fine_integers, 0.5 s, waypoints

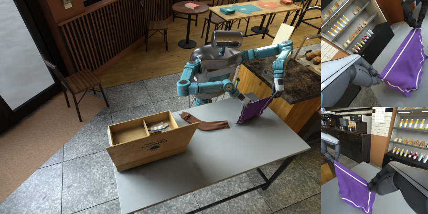R 529 -23 233, -14 56 -82, 97 24 0, 0, tips 14 40 125, 21 47 125, 5 48 125. L 531 203 235, 0 0 -100, -96 27 0, 0, tips 15 -42 125, 22 -52 126, 4 -45 125. Base. Camera 1238 -887 1162, -67 22 -70, 33 94 -2
52862,-2266,23329,-16079,-20603,-5061,0,1401,4044,12477,2133,4690,12453,472,4787,12531,53130,20327,23461,18942,-25035,-22,0,1548,-4222,12468,2228,-5228,12628,367,-4463,12453,0,0,0

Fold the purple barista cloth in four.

58242,-2032,19329,-16017,-20657,-5048,0,1722,6268,11546,1943,3451,11906,483,4190,12208,58510,20561,19461,18960,-25043,41,0,1735,-6329,11601,1973,-3555,11922,463,-3979,12173,-3,2,-1
